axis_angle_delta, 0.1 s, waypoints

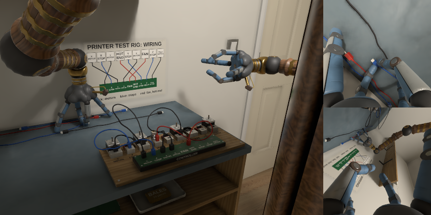R 582 -254 253, 33 94 0, 0 0 100, 23, tips 0 -21 179, 146 0 157, 0 22 179, -143 0 160. L 810 253 5, 0 1 -100, -97 -22 0, 6, tips 0 12 178, 128 0 171, 0 -14 178, -117 0 177. Base. Camera -176 386 451, 82 -44 -37, -47 -88 1

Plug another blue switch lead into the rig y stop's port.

right position: 0.0 0.0 0.0; rotation: -0.34 -0.93 -0.18 0.2; gripper: 2.3; thumb: 0.0 0.0 0.0; index: 0.0 0.0 0.0; middle: 0.0 0.1 -0.1; ring: -0.3 0.0 -0.3
left position: -0.2 -0.4 1.5; rotation: 0.15 -0.49 -0.86 0.4; gripper: 0.0; thumb: 0.0 -0.9 -0.5; index: 0.1 0.0 -0.1; middle: 0.0 1.4 -0.8; ring: 0.1 0.0 0.0
base: 0.0 -0.1 0.0
